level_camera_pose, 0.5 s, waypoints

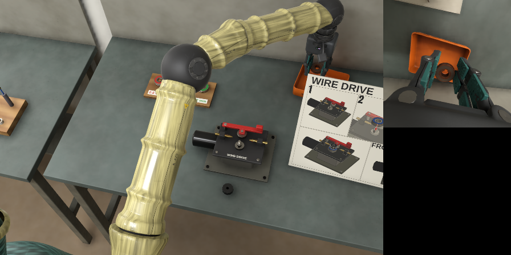R 294 1116 941, 0 100 -1, -90 1 43, 36. Base. Camera 2084, -8 83 55, 100 10 0
R573779485500600499410501543036 B500500500

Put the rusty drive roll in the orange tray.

R578789486500600499411501546027
